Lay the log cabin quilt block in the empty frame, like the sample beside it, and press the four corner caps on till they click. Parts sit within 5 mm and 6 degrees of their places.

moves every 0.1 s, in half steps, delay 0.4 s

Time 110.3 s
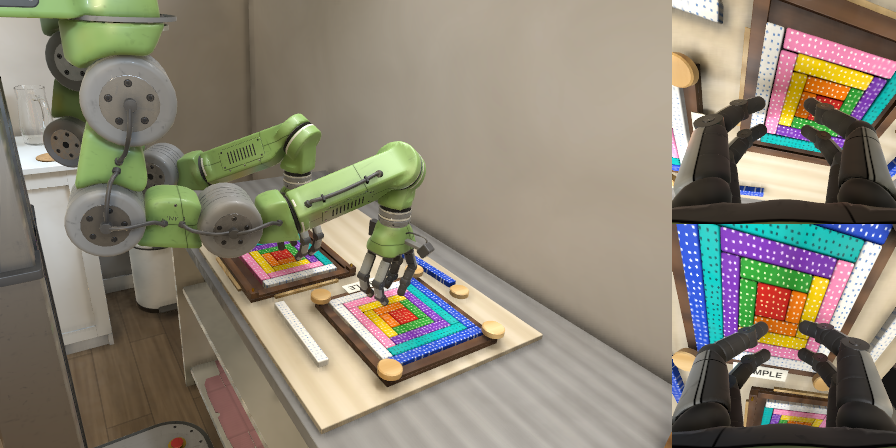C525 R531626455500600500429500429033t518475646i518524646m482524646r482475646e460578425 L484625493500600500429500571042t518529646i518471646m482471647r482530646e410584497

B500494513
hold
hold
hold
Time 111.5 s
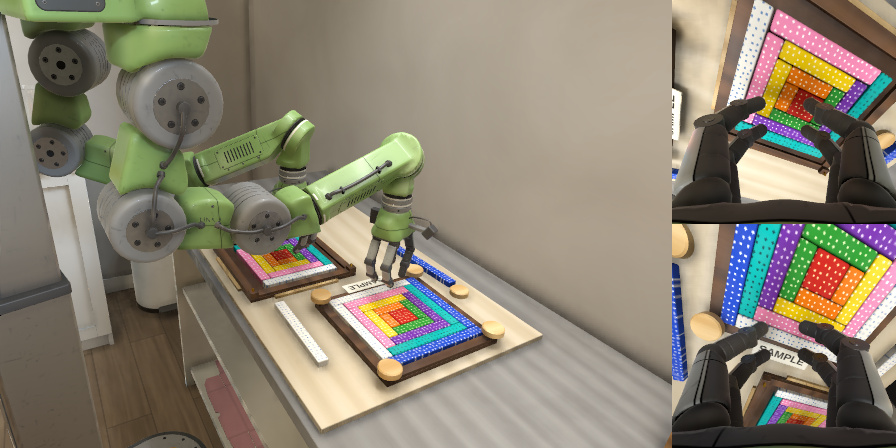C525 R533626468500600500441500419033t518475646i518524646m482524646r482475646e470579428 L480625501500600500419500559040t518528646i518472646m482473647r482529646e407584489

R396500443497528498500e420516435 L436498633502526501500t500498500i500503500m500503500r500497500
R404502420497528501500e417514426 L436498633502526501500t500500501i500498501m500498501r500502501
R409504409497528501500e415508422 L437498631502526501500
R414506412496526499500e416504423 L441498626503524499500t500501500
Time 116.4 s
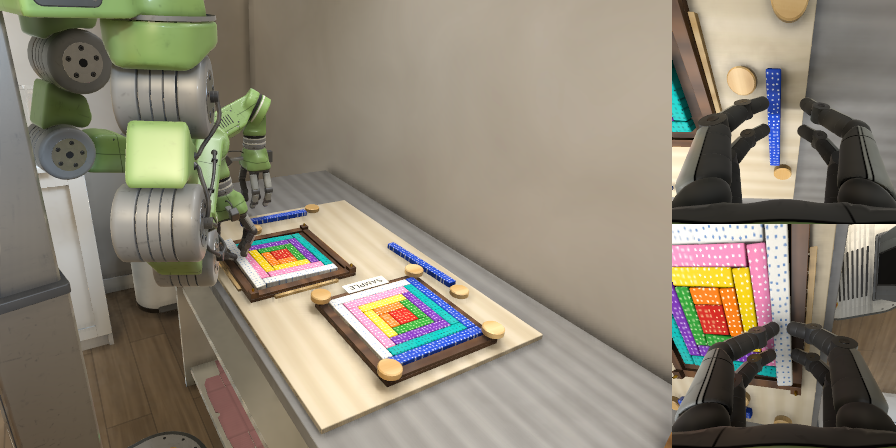C525 R449632497518598503415517451007t519488644i518511644m482515646r482483646e445594422 L451626562500600500450500587033t518525646i518475646m482475647r482525646e399579507

Rt500497500i500503500m500503500r500497500
R499500497t500496500i500505500m500505500r500495500 L502498497
R498490499t500492502i500509502m500507501r500491501 L511498498
R500478500t500492502i500510502r500491501 L523500498
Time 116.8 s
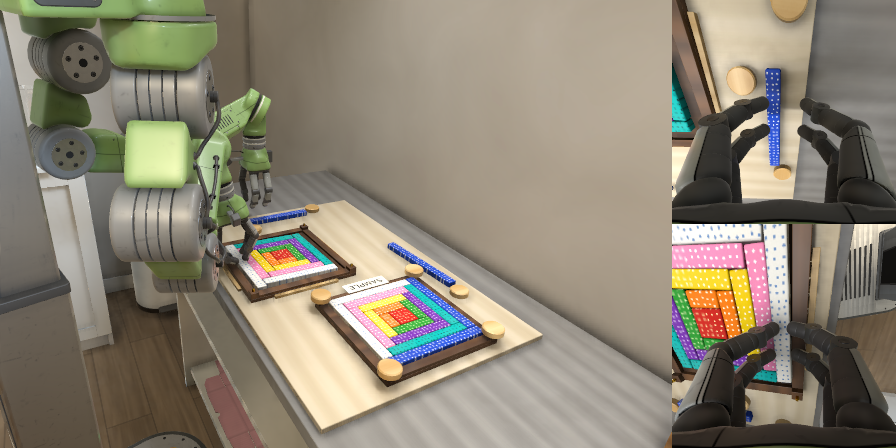C525 R450634496518598505415518451007t519488644i518511644m482516646r482482646e445596420 L451626562500600500450500587033t518525646i518475646m482475647r482525646e399579507

R516470501t500493502i500508502m500504500r500496500 L533508498
R539472502499500502500 L535520497
R575482506499500504500r500501500 L526536498
R606492510498498506500m500501500 L511548498
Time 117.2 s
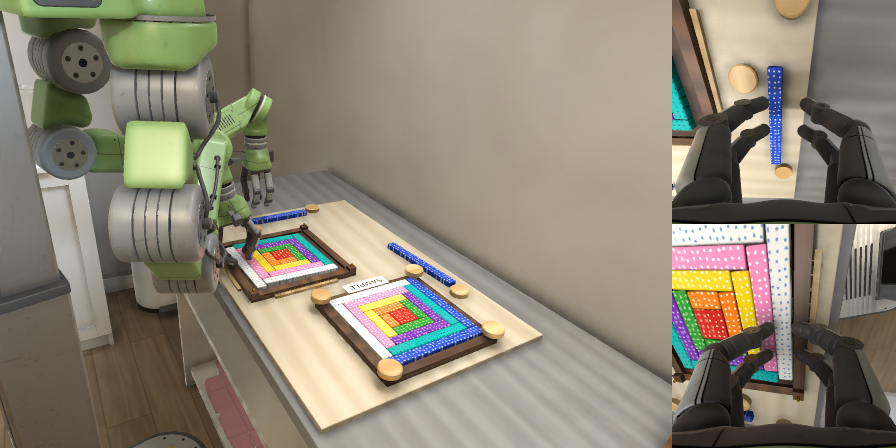C525 R451633496518598505415518451021t519481645i518518645m482522646r482477646e445596420 L453626562500600500450500587033t518525646i518475646m482475647r482525646e400579508

R627498512498498506500t500499500i500501500 L501536498
R634498514498496503500
R637498514498496503500
R637498514499498504500
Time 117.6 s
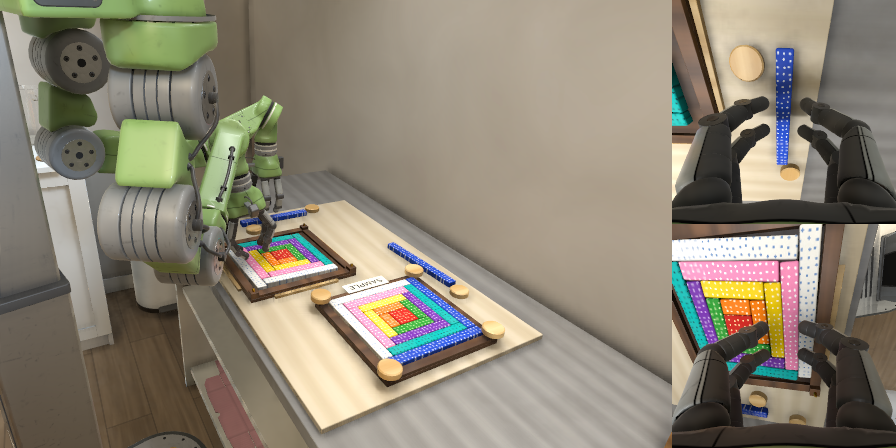C525 R461629497516599504414516451032t519476646i518524646m482524646r482474646e446594422 L459632562500600499450500587033t518525646i518475646m482475647r482525646e404580510

R638498512499498504500 L498498499
R637498514499498504500
R637496514499496504500
R637498514499496504500
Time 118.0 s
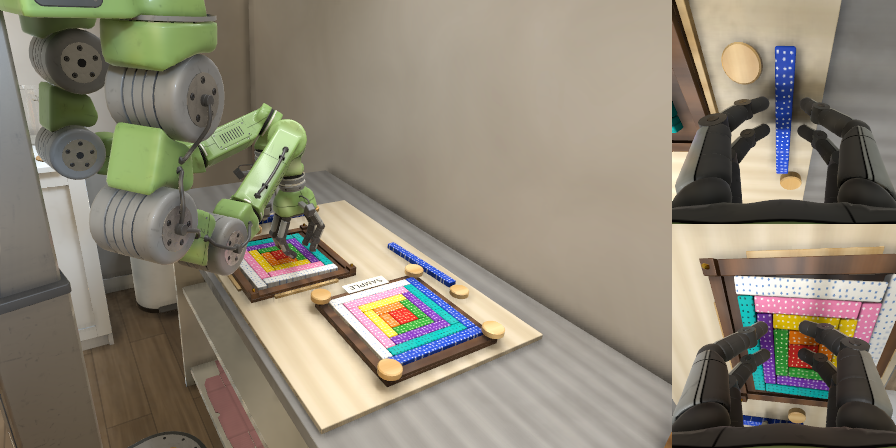C525 R489629500511599503415511448033t519475646i518525646m482525646r482475647e452592430 L459635562500600500450500587033t518525646i518475646m482475647r482525646e404583509

R639498515498498503500
R637498514498498503500
R634496514501498503500
R628500513501496503500
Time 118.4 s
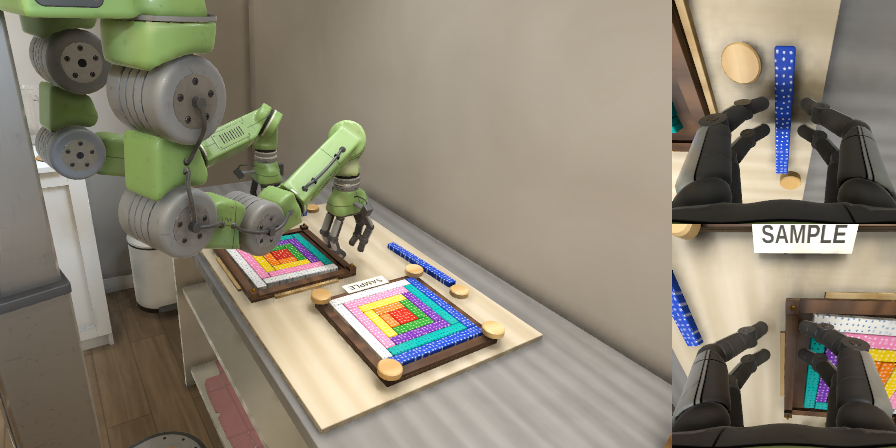C525 R517629503506600502416506447033t519475646i518525646m482525646r482475647e466587441 L459635562500600500450500587033t518525646i518475646m482475647r482525646e403583509

R605512512501498503500
R574524508
R537528505
R512524503
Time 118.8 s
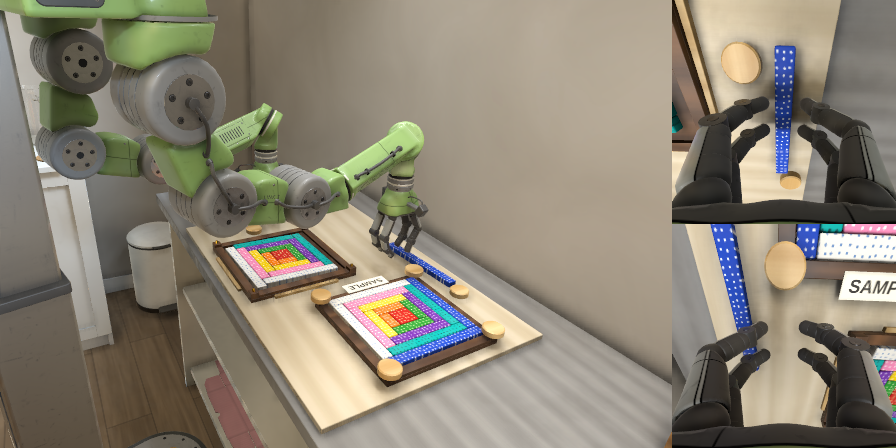C525 R544629506501600500416501445034t519475646i518525646m482525646r482475647e485578452 L459635562500600500450500587033t518525646i518475646m482475647r482525646e403583509

R499514502
hold
hold
hold
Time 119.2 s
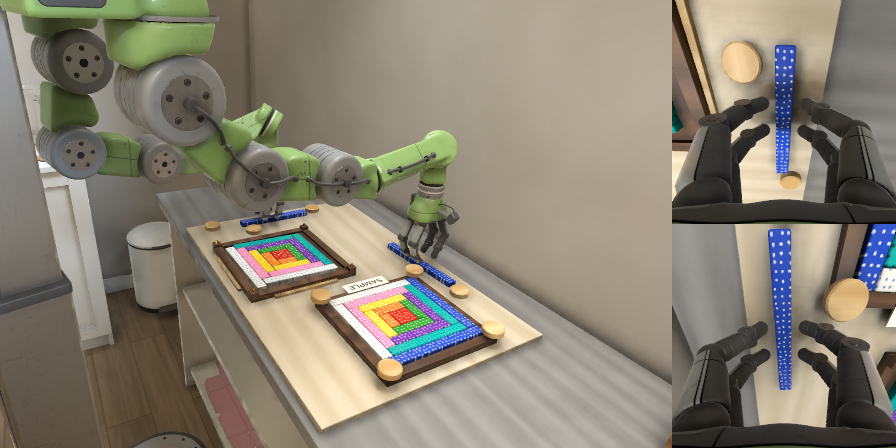C525 R558634507500600500417499445034t519475646i518525646m482525646r482475647e499569457 L459635562500600500450500587033t518525646i518475646m482475647r482525646e403583509

hold
hold
R496496499
R494496498
hold
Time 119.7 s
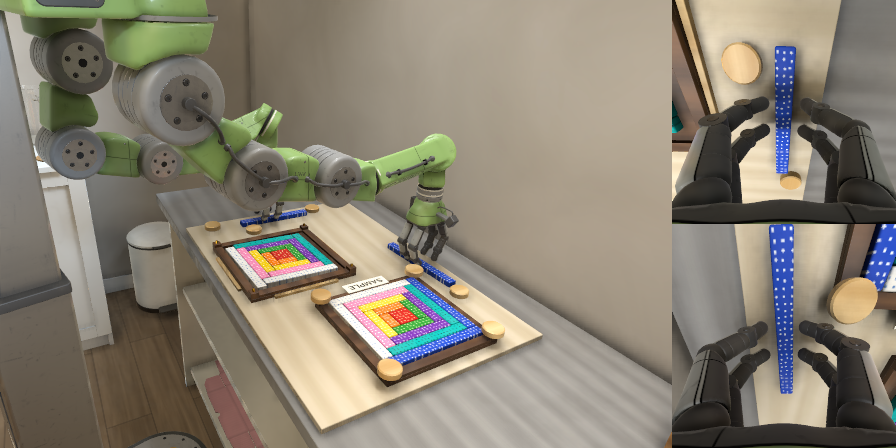C525 R558635508500600500417500445034t519475646i518525646m482525646r482475647e499570458 L459635562500600500450500587033t518525646i518475646m482475647r482525646e403583509

hold
hold
R498510499500498500500t500502500i500498500m500498500r500503500 L498512499t500498500i500502500m500503500r500498500
R496522499t500508500i500492500m500492500r500508500 L499524497502500501500t500492500i500505500m500505500r500492500
R496518499t500501500i500498500m500498500r500503500 L499520497t500491500m500505500r500490500
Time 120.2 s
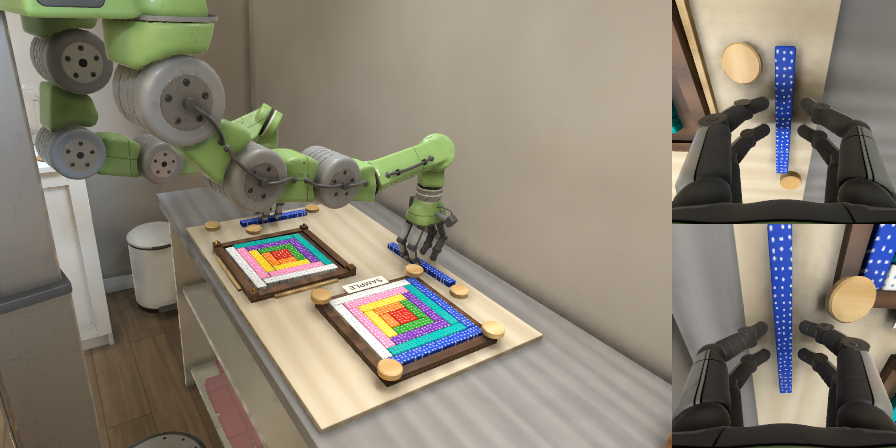C525 R558635508501600500417500445034t519475646i518525646m482525646r482475647e498570457 L459635562500600500450500587033t518525646i518475646m482475647r482525646e403583509

Rt500505499i500492498m500492498r500508498 Lt500495500i500505500m500505500r500495500
R497498498502500501500t500503500i500497500m500497500r500504500 Lt500497500i500505500m500505500r500496500
Ri500496501m500497501r500504501 Li500505500m500505500
Rt500501501i500502501m500502501r500498501 Lt500497499i500504499m500504499r500495499
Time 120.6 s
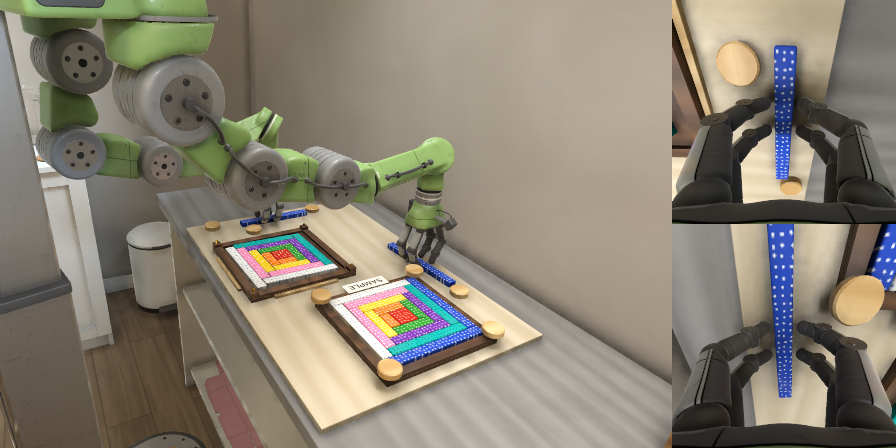C525 R558637508500600500417500444028t519478646i518522646m482522646r482477647e498571458 L459637562500600500450500587029t518522646i518477646m482477647r482523646e403584509

R498498499t500503499i500496498m500495498r500506498 L498498499t500493497i500509496m500510496r500489496
R498488499t500507497i500489496m500489496r500512495 L498484499t500488495i500515494m500515493r500483493
R498476499t500510496i500485494m500485494r500517493 L498468496i500515494
R497466498 L495458482498500499500m500515494
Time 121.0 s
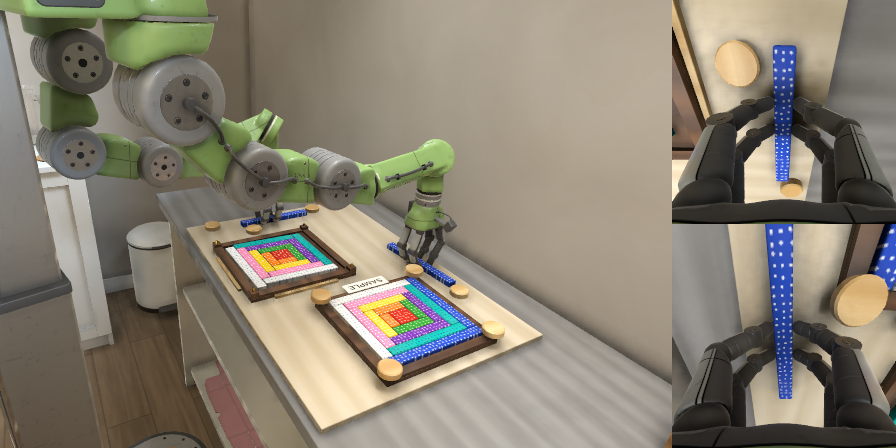C525 R557638508500600501417500444020t519482647i518517647m482518647r482482647e498571457 L459638562499600500450499587019t518517647i518482647m482482647r482517647e403584509

R498464496r500515494 L492460461495500497500
R498470496 L486474426492500494500
R499478497 L483488395487500494500
Re505496503 L481500377484500492500e448508441
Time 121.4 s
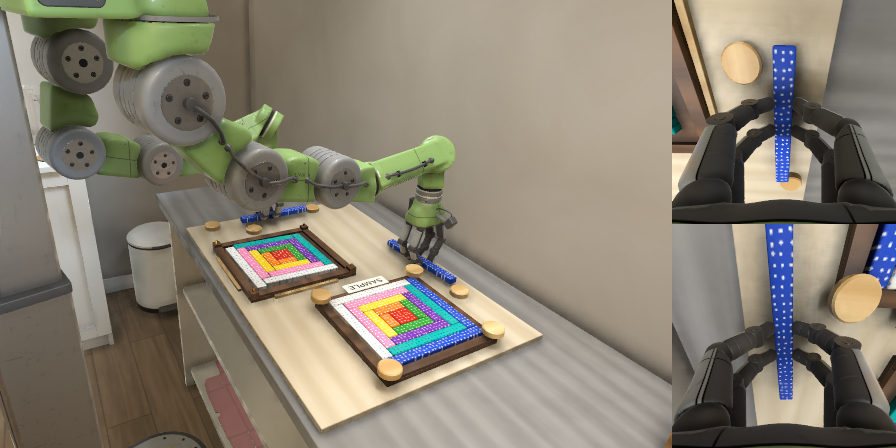C525 R558635508500600501417500444017t519483646i518516646m482516646r482484646e498571458 L459634562500600500450499587017t518515646i518483646m482483646r482516646e403583509

R498494499 L480502374484500492500
L483506395486500493500
L487508422489500495500
L493510457492500497500
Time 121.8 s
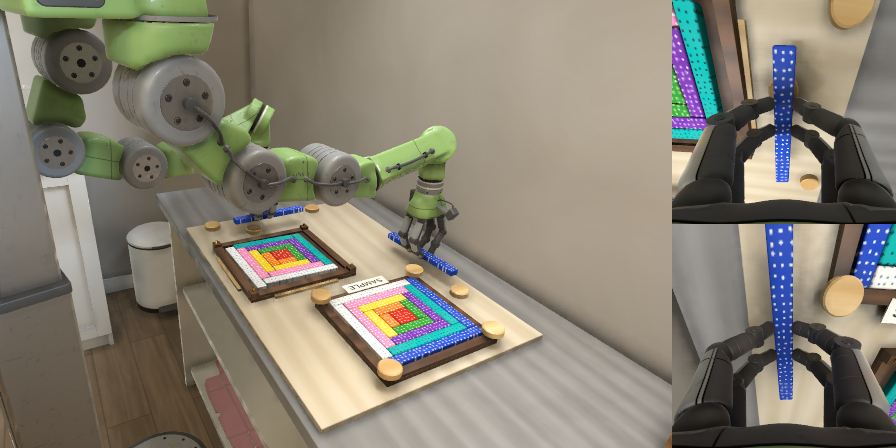C525 R557631508500600501417500444017t519483646i518516646m482516646r482484646e498569457 L456630545504600494450507586016t518515646i518483646m482483646r482516646e397583502

L497508483
L499504497
hold
hold
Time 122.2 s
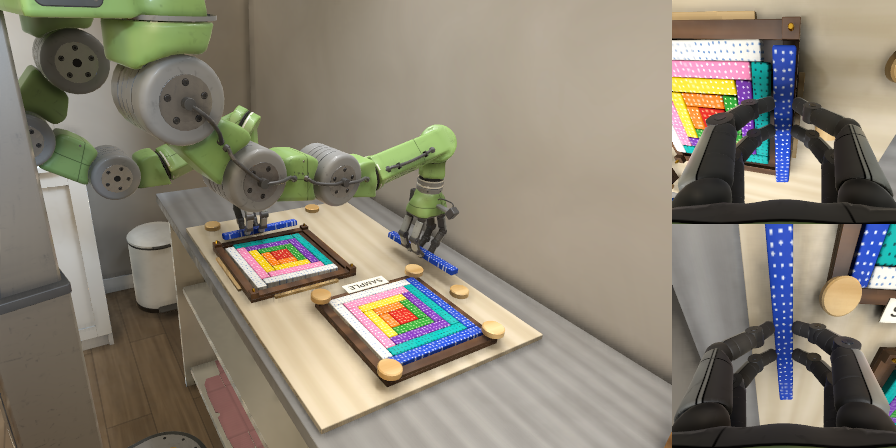C525 R557630508500600501417500444017t519483646i518516646m482516646r482484646e498569458 L454631527508599487450515585016t518515646i518483646m482483646r482516646e387585491

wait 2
Re504508505 L499504497500502500500
L499510497500504500500
L500510493
L504506491
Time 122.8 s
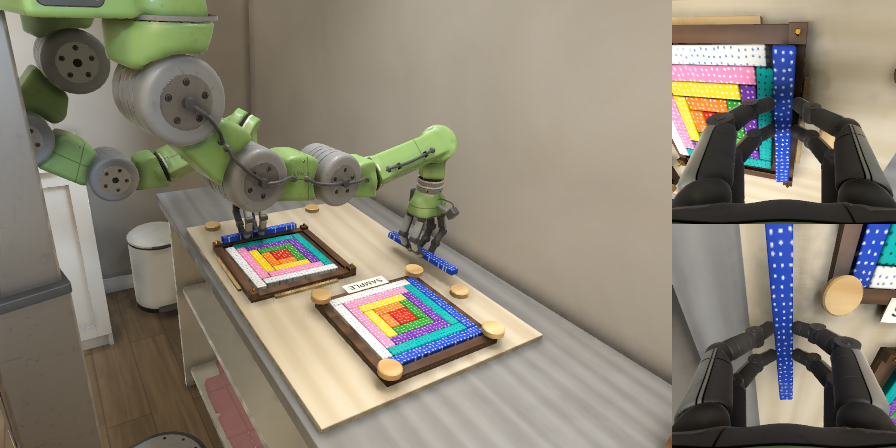C525 R557630508500600501417500444017t519483646i518516646m482516646r482484646e498569458 L453632525508599485451517585016t518515646i518483646m482483646r482516646e386586491

L503506488
L504504491
L502504494
hold
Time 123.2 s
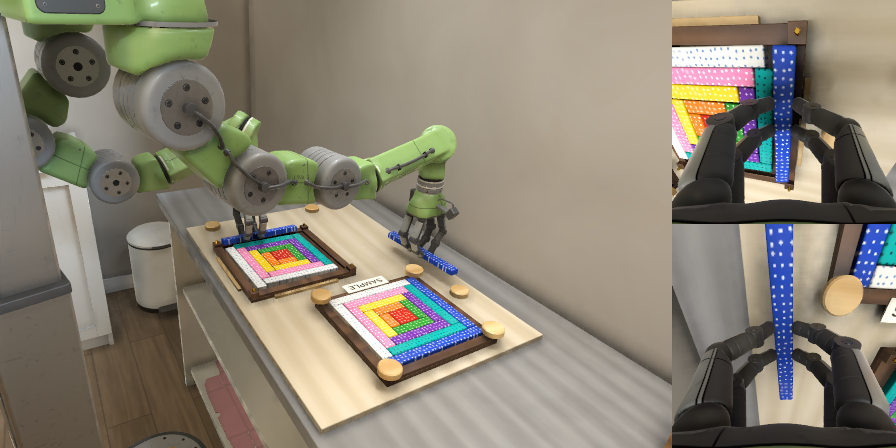C525 R557630508500600501417500444017t519483646i518516646m482516646r482484646e498571458 L454633525508599485452517586016t518515646i518483646m482483646r482516646e386587491

hold
L498498499
hold
Rt500509496i500488496
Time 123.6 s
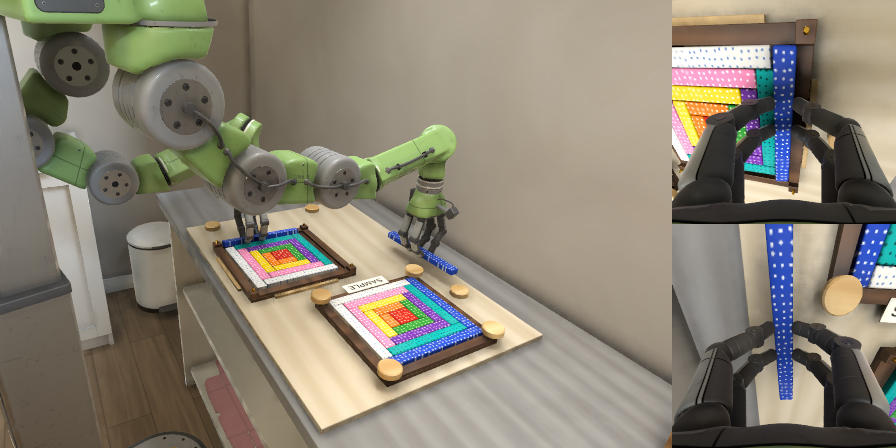C525 R557630508500600501417500444017t519483646i518516646m482516646r482484646e498571458 L454634523508599485452517586016t518515646i518483646m482483646r482516646e386588491

hold
R497494498 L499500497t500494498i500508497m500509497r500490496
R498488499 L499502497500498500500t500499500i500502500m500502500r500498500
R498482499 L499504497497496501500t500501500i500499500m500499500r500501500
R498478499 L499504497497498501500t500501500i500499500m500498500r500501500
